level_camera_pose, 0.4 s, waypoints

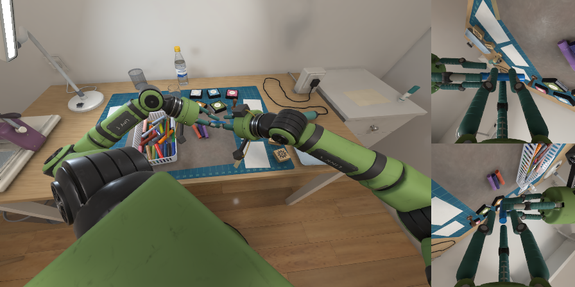R 33 364 359, -55 57 61, -82 -22 -52, 32. L -3 388 383, 79 59 15, -61 78 14, 23. Camera 527, 0 80 60, 100 0 0
R508591340445557561418478448032 L499597346579559515439578514023

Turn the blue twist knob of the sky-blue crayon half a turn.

R510590338446557561418477448032 L499597346579559515439578513000
